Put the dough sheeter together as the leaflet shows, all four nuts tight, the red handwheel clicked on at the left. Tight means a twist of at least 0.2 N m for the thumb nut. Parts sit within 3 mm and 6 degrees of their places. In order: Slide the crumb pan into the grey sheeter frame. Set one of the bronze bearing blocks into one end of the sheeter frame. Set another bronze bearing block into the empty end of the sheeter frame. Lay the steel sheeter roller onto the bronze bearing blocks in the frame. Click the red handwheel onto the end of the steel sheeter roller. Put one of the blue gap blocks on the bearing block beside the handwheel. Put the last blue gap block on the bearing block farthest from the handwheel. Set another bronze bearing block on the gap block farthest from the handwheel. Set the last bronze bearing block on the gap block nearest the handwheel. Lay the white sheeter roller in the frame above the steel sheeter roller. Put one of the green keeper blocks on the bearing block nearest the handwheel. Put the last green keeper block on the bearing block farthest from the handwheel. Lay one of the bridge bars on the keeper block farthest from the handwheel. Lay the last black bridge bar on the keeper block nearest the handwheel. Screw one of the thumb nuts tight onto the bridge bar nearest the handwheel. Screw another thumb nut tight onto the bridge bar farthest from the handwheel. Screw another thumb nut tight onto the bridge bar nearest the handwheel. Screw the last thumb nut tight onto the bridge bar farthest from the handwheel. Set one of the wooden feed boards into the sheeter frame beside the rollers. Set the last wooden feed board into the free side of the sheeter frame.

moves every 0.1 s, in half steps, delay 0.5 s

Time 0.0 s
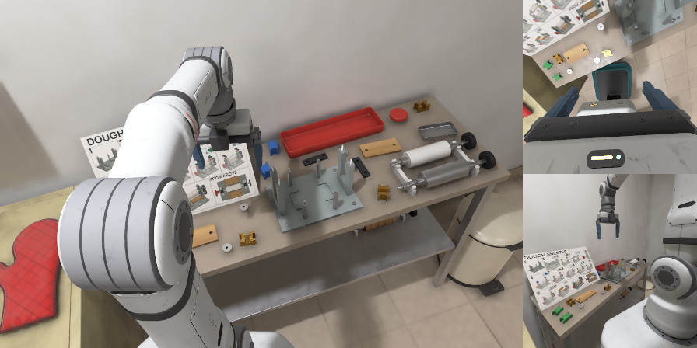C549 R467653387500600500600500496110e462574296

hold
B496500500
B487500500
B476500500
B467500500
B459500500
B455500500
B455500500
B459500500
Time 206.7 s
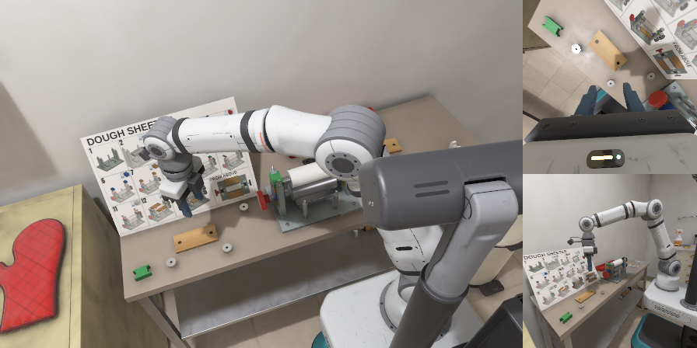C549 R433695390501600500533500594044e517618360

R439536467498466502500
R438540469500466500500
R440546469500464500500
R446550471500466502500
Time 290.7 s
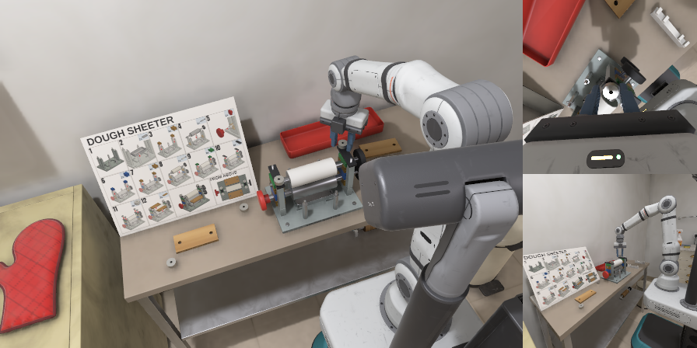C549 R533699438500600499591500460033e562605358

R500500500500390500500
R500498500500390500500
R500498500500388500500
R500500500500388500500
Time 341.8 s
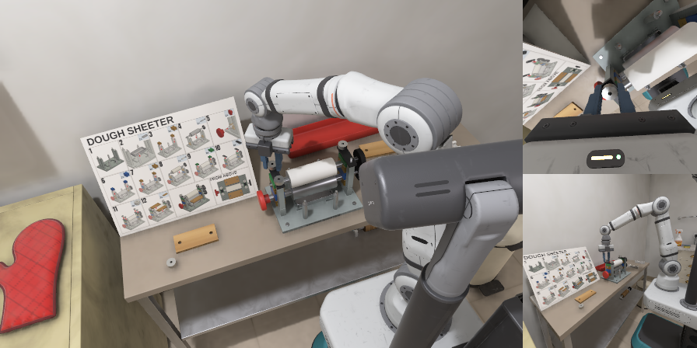C549 R486699424500600500592500461025e547608363

R496498498500604502500
R496498498500598502500
R496498498500562500500
hold
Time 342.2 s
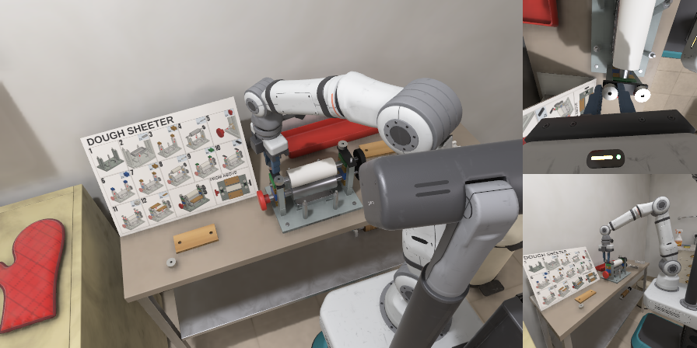C549 R486699424500600500529500404025e547608363

hold
hold
R500500500
hold
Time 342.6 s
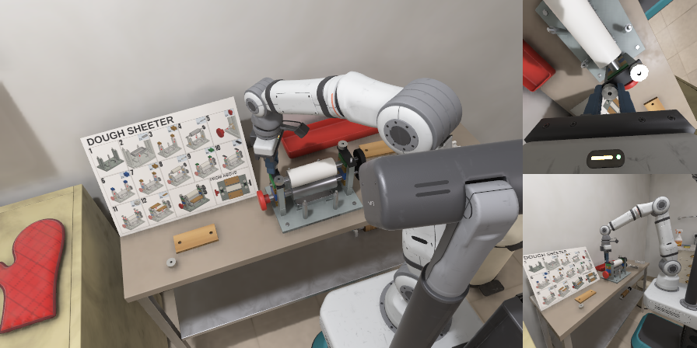C549 R486699424501600500466500406025e547608363

hold
hold
R500500500500500500510
R500500500500500500508
hold
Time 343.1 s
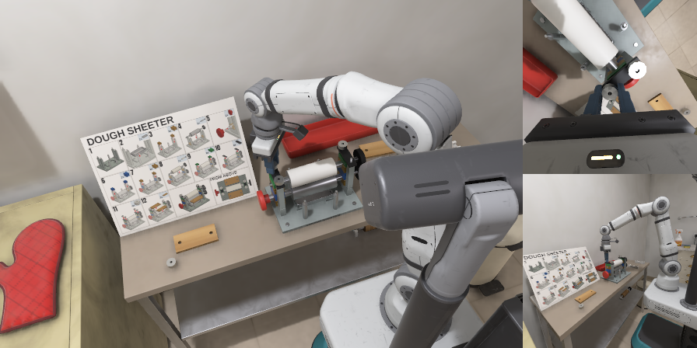C549 R486699424500600500465500406025e547608363

hold
R498498498500484500500
R498498498500440502500
R498498500500404502500
R498500500500392500500
R498500500500390500500
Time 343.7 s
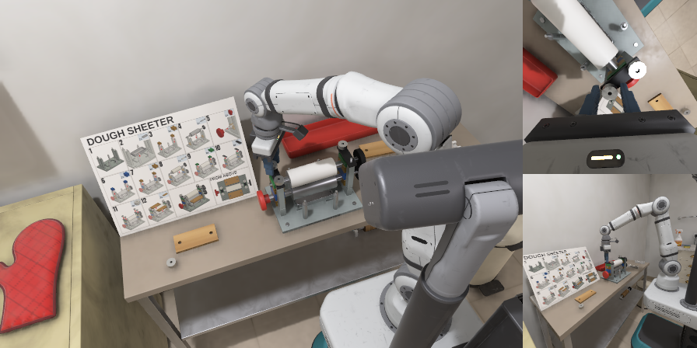C549 R486699424500600499465500406033e547608363

R500500500500390500500
R502498500500390500500
R500500500500390500500
R500500500500390500500
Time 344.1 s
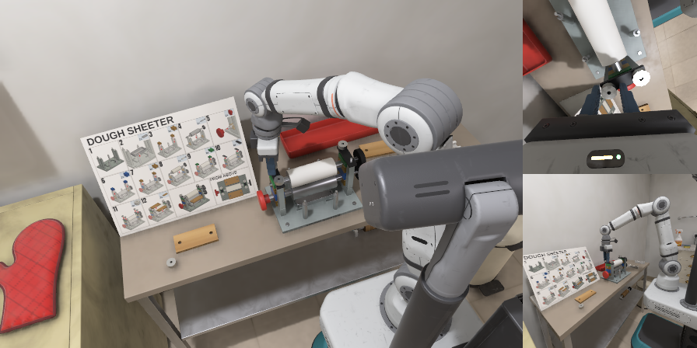C549 R486699424500600499504499400033e547607363

R500500500500390500500
R500500500500388500500
R500500500500388502500
R500500500500390500500
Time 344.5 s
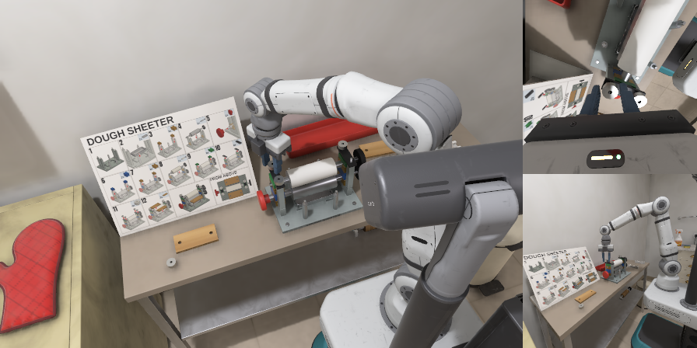C549 R485699424500600499577500436033e547608363

R500498500500390500500
R500498500500390500500
R500500500500390500500
R500500498500390500500
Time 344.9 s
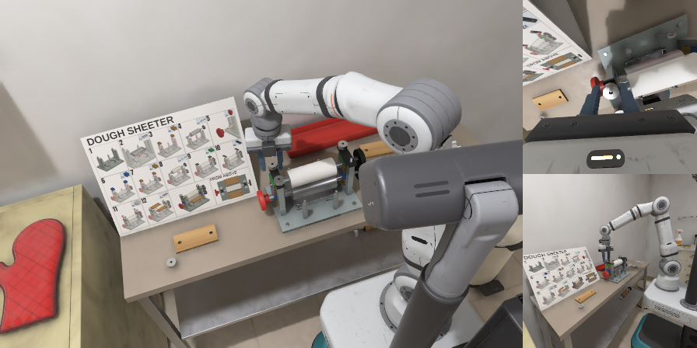C549 R485699424500600499599500514033e547608363

R500500500500390500500
R502500500500390500500
R500500500500390500500
R500500500500388500500
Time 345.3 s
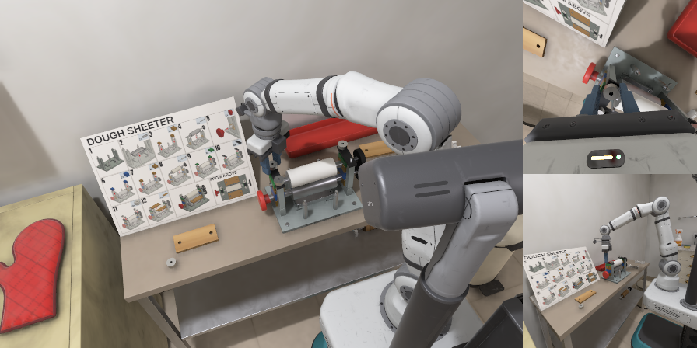C549 R485699424500600499556501583033e547608363

R500498500500388500500
R500498500500390500500
R500500500500390502500
R500500500500390502500
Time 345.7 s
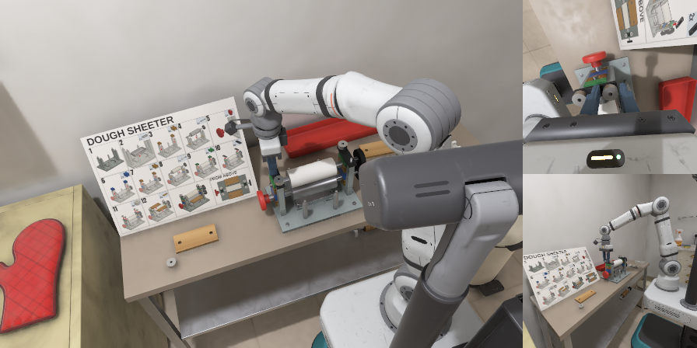C549 R485699424500600499477501597033e547608363

R500500500500390500500
R500500500502406500500
R500500500500450500500
R500498498500486500500
